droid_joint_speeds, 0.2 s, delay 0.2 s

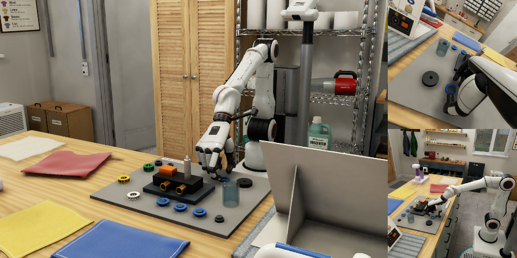R joints 1 -9 124 5 32 -11, 571 45 23, 2 17 -98, 100 -9 1, 27, tips 23 32 155, 23 101 157, 9 62 105, -14 57 94, -31 55 85. Torso joints 376. Base. Camera 1719 571 578, -84 -47 -29, -48 88 -2

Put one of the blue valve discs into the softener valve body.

[-0.01, 0.01, 0.02, 0.02, -0.04, 0.01, 0.80, 0.000, 0.000, 0.000, 0.000, 0.000, 0.000, 0.000, 0.000, 0.000, 0.000, 0.000, 0.000, 0.000, 0.000, 0.000, 0.000, 0.000, 0.000, 0.00]
